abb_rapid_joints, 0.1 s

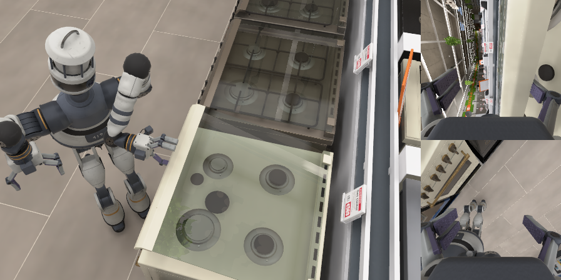R joints 170 38 65 85 -45 -111 45, 344 -221 272, 0 0 -100, 0 -100 0, 120. L joints 168 -1 45 129 -100 -100 61, 419 200 181, 70 70 -12, -8 -8 -99, 120. Torso joints 403. Camera 1131 -53 1303, -51 28 -81, 49 87 -1
T_ROB_R: MoveAbsJ [169.6,38.1,65.5,85.3,-44.5,-110.7,45.2], vmax, fine, tool0;
T_ROB_R: g_MoveTo 120.0;
T_ROB_L: MoveAbsJ [167.7,-1.3,44.5,129.3,-99.7,-99.5,60.8], vmax, fine, tool0;
T_ROB_L: g_MoveTo 120.0;
Set_torso [402.7];

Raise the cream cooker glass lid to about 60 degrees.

T_ROB_R: MoveAbsJ [169.5,38.0,65.5,85.3,-44.6,-110.6,45.2], vmax, fine, tool0;
T_ROB_L: MoveAbsJ [170.5,6.3,46.9,127.0,-105.8,-105.0,49.8], vmax, fine, tool0;
